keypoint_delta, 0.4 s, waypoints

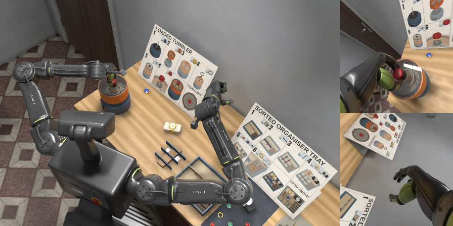R 217 1165 905, 77 54 34, -40 0 92, 46, tips 15 16 124, 24 77 125, 6 77 126, -10 40 66, -21 39 60. L -287 1334 1130, 1 100 4, -6 4 -100, 37, tips 15 -21 124, 24 -73 125, 6 -73 126, -10 -41 62, -21 -39 56. Base. Camera 1522, -1 82 58, 100 1 0

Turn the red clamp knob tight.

R501499500497502505500502497t501500501i500501500m500500500r500500500l500500500 L506502504534499520450501472t500495500i500505500m500506499r500501504l500500503 B500500500
